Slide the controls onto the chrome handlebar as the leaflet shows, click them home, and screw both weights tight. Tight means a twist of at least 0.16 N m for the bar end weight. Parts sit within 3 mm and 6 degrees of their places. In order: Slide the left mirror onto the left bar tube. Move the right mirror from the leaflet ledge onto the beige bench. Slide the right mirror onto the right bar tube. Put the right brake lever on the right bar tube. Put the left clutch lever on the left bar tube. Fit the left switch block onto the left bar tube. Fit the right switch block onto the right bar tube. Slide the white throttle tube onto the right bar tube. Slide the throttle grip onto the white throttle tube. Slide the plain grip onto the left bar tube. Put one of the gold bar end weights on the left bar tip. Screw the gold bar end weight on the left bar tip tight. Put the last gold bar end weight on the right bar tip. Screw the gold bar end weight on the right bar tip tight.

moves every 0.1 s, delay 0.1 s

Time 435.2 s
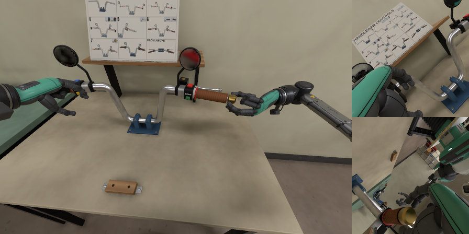C541 R558563349413496550452534419045t515516624i524576625m506577625r490540565l478539560e614556262 L421558337518588544466547419051t515486625i524421626m506420625r490460566l479460560e376522217 E503534

R501501501553500481500
R501500501553500481500
R501500501553500481500
R501499502553500481500
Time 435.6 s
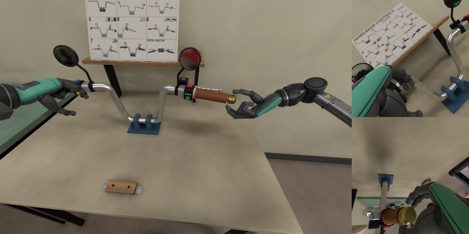C541 R558564349410485542471591469045t515516624i524576625m506577625r490540566l478539560e620555253 L421558337518588544466547419051t515486625i524421626m506420625r490460566l479460560e376522217 E503534

R501499502553500482500e511497474
R501499502553500482500
R502499502550500483500
R501500501532501489500
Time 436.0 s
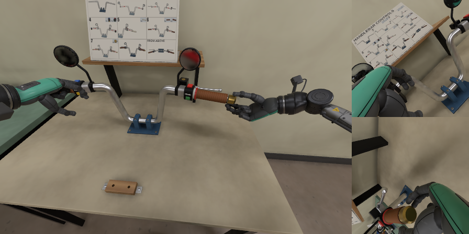C541 R558563350405484528497591542045t515516624i524576625m506577625r490540566l478539560e625555243 L421559337518588544466547419051t515486625i524421626m506420625r490460566l479460560e376522217 E503534

R501500500513501496500
hold
hold
R500500500497500501500t500503500i500498500m500497500
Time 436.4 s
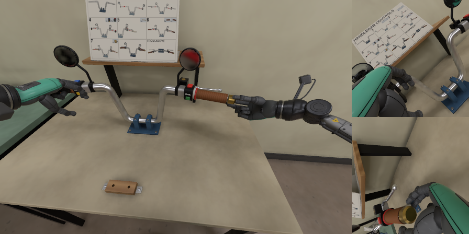C541 R558563350404486524506575566045t515516624i524576625m506577625r490540566l478539560e625556239 L421559337518588544466547419051t515486625i524421626m506420625r490460566l479460560e376522217 E503534

R500500500495500501500t500505500i500496500m500495500
R501500500495500502500m500495500
R501500500496500502500t500504500i500496500m500495500
R500500500496500502500t500503500i500496500m500495500
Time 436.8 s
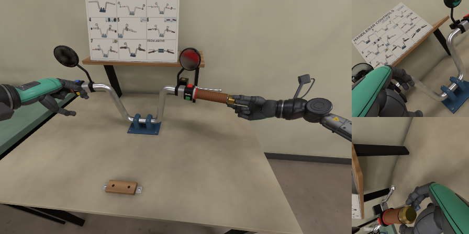C541 R558564350404486525505578562038t515520624i524573625m506573625r490540566l478539560e625556240 L421559337518588544466547419051t515486625i524421626m506420625r490460566l479460560e376522217 E503534

R499500500493500502500t500503500m500495500
R499501499476500508500t500503500i500497500m500495500
R499501498458500515500t500499501i500497501m500501500
R499500498448500518500t500499500i500497500
